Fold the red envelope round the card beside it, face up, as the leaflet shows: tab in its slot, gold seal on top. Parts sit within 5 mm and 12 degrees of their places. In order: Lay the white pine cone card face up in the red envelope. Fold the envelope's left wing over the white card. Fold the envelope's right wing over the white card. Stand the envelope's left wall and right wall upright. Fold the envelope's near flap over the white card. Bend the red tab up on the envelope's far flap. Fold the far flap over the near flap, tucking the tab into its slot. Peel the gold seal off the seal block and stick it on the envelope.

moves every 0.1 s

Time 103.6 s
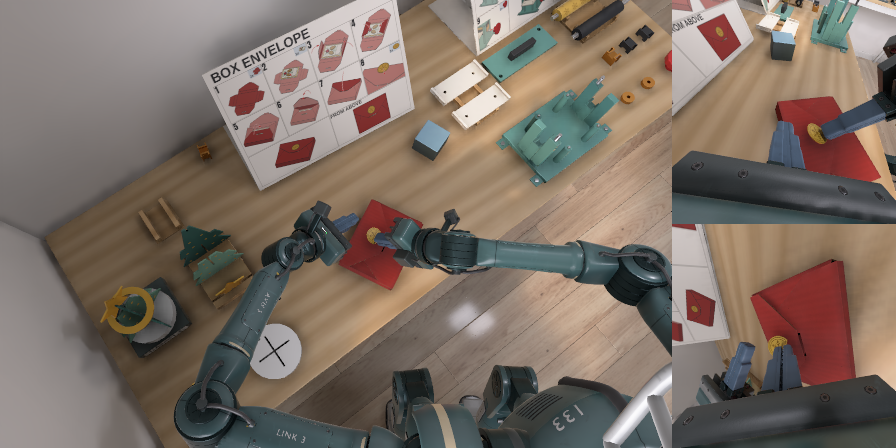C573 R523754320445577533565564460001e626707288 L510749329564558551563500422000e453687235

hold
hold
hold
R500499499
hold
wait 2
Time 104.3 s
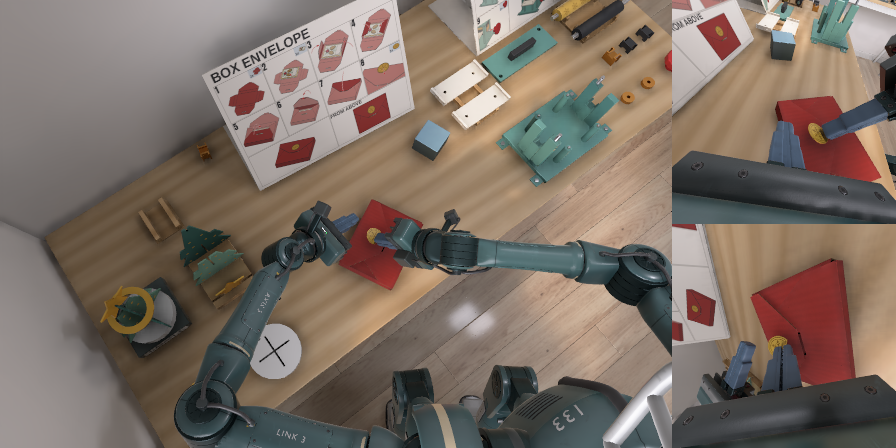C573 R523754320445577533565564460001e626707288 L510749329564558551563500422000e453687235

R500501500 L509499494
R500503500 L519498489500499500500
R500504499 L521501488
R500504499 L518505490
R500504500 L511508494
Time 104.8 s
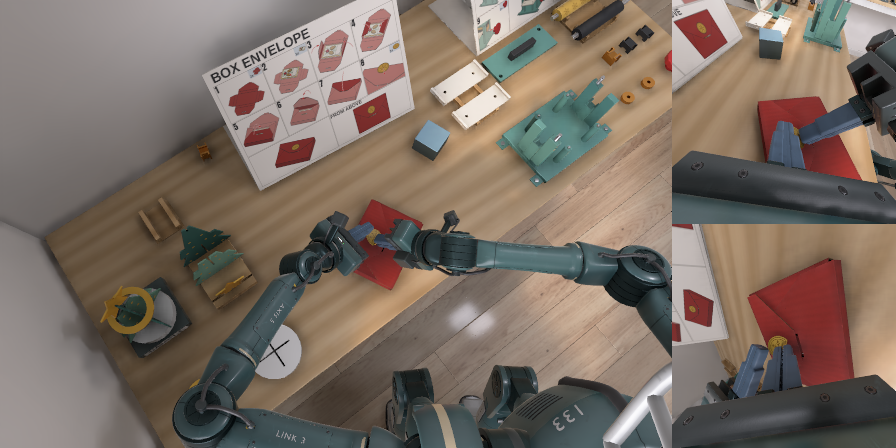C573 R523755320445577533566564460001e626708288 L519750324563558552564500423000e453687234

R500503500 L506509497
R500502500 L502509499
L500509499
L500507500
L500506500
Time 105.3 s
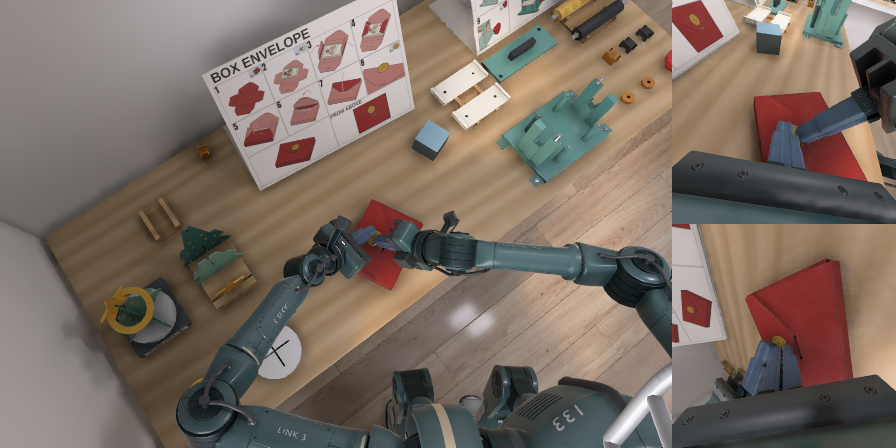C573 R523756320445577533566564460001e626708288 L520753324563557552564500423000e453688235

L500506499
L500506498
hold
hold
R500499500500500500510
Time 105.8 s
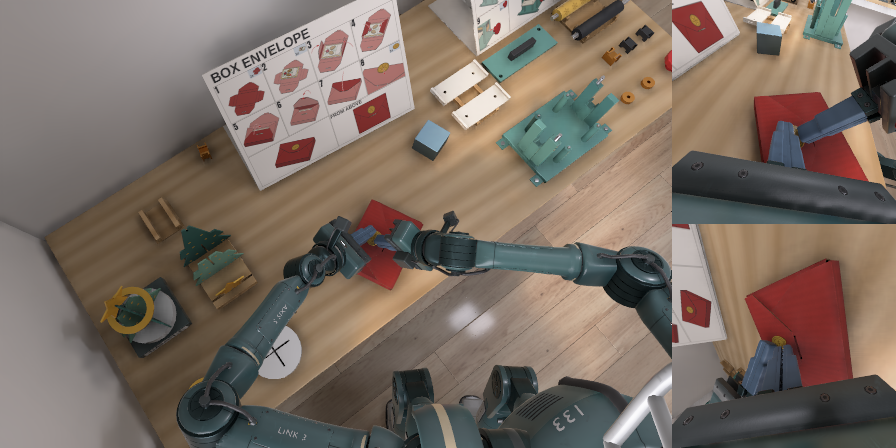C573 R523756320445577533566564460001e626708287 L520754324563557553564500423000e454689235

R500499500500500500508
hold
hold
hold
hold
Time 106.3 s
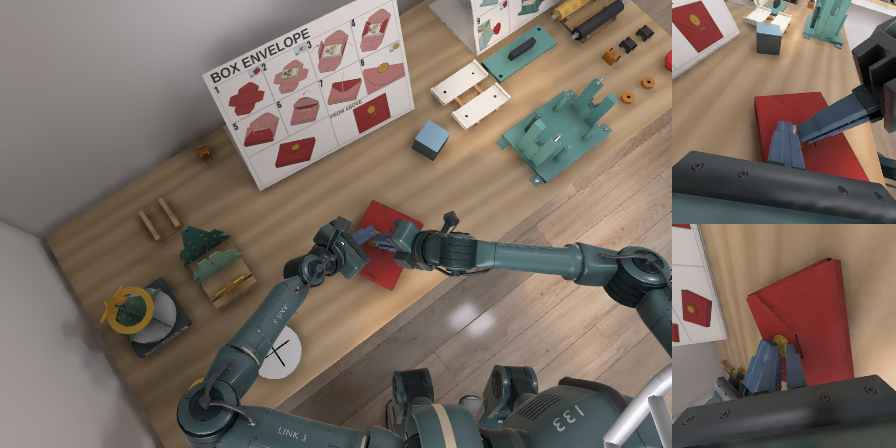C573 R523756320445577533566564460008e626708288 L520754324563557553564500423000e454689235

R502500499
R507500496
R514498493
R520493490
R517491491
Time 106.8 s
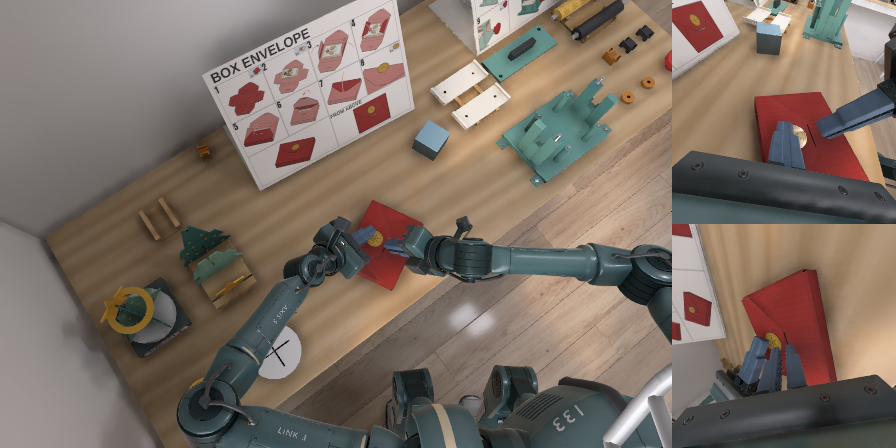C573 R529754316445577533566564460008e633709288 L520754324563557553564500423000e454689235

R510495495
hold
R500500500
hold
hold
R503490499501500500500e504493504 L497495496
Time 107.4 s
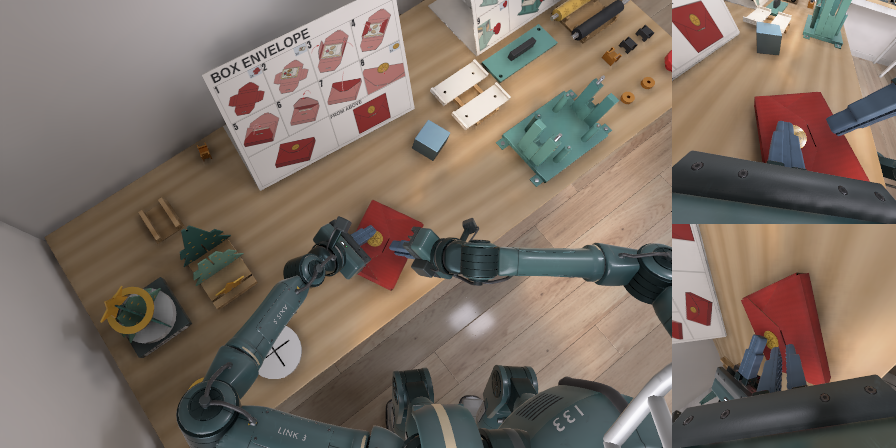C573 R531753315445577533566564460008e636709289 L520754324563557553564500423000e454689235

R508480496e509488506 L493485493
R512475493 L490476492
R515474492500500500540 L488474489500500500540
R519473490500499500540 L484472487500500499540
R522472488500499500540 L482471484500500499540
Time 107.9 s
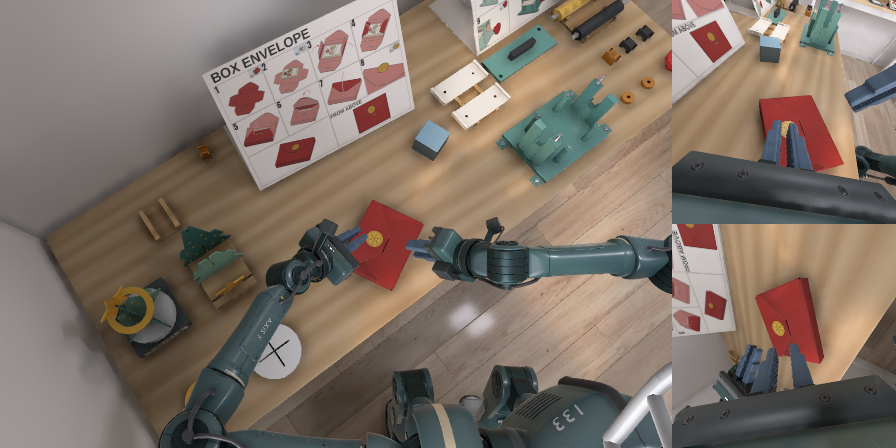C573 R539738310445576533565565461022e643703292 L512740317563557552564500423014e451681226

R522472487500500500532 L481471483500500500540
R521474488e517485504 L482473485500501500532
R513484493e511489503 L489483491
R504495498
L500500500
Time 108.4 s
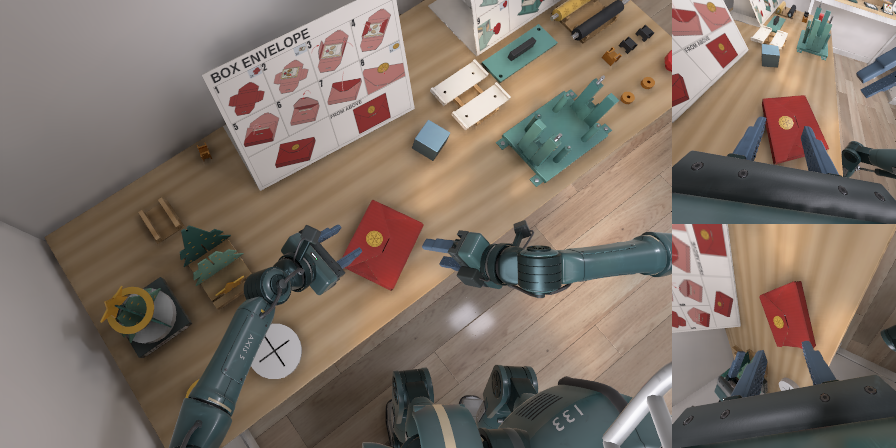C573 R546729306445576533565565460050e650698293 L506731312564557552563500422051e450675216

hold
R500500500
hold
hold
hold
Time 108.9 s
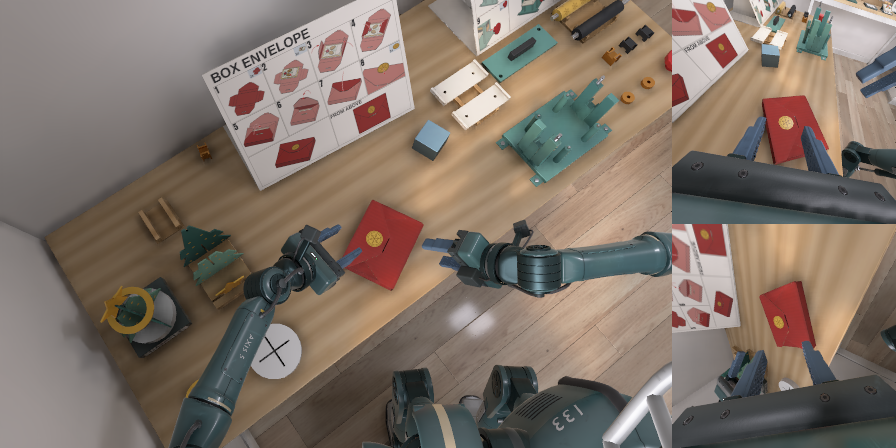C573 R546729306445576533565565460050e650698293 L506731312564557552563500422051e450675216

hold
hold
hold
hold
hold
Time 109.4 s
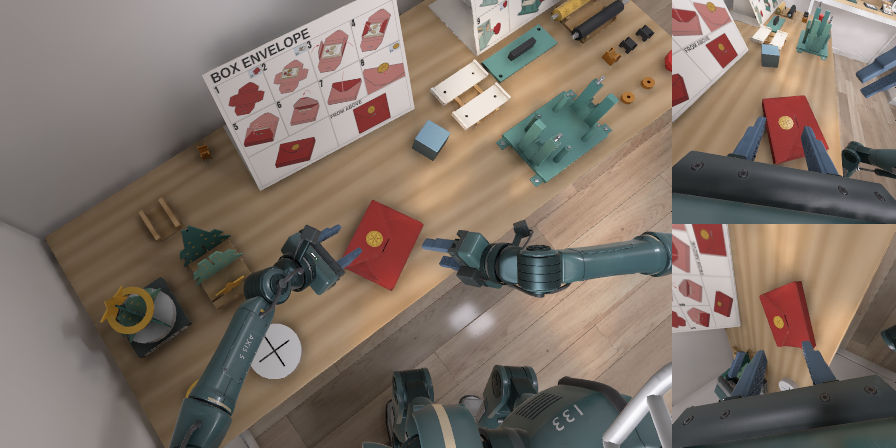C573 R546729306445576533565565460050e650698293 L506731312564557552563500422051e450675216

done
